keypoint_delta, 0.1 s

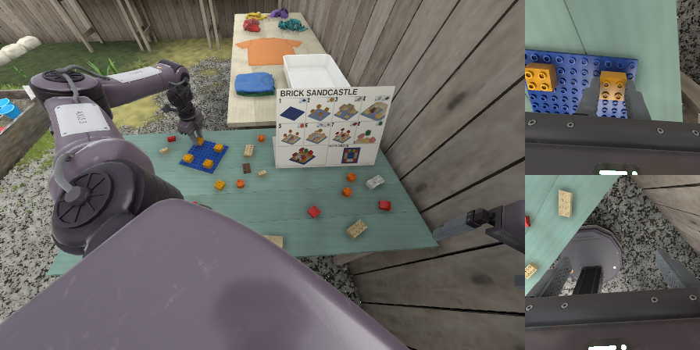R 377 329 55, 0 100 0, 77 0 -63, 110. L -290 559 577, 0 100 0, 32 0 95, 30. Base. Head 39 55. Camera 597, 0 83 57, 100 0 0

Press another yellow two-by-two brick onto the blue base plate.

R500500500 L500501501491499470510499528 B500500500 E499500
